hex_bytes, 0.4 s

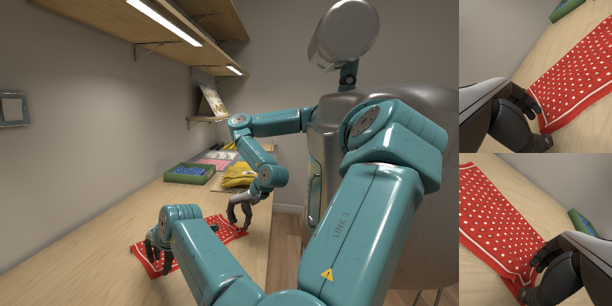R 37 399 696, -3 100 3, -73 -4 69, 37, tips 15 21 125, 21 73 125, 4 73 125. L -169 400 499, -11 99 11, 67 15 -73, 37, tips 15 -21 124, 21 -73 125, 4 -73 125. Base. Camera 1220, 0 22 98, 100 -1 0

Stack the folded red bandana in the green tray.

7F38527098287FC78D8297FE7C58008018468017FF8478017FF7BF70E8008008008147FE8488008017C48017FF7BC801800800800
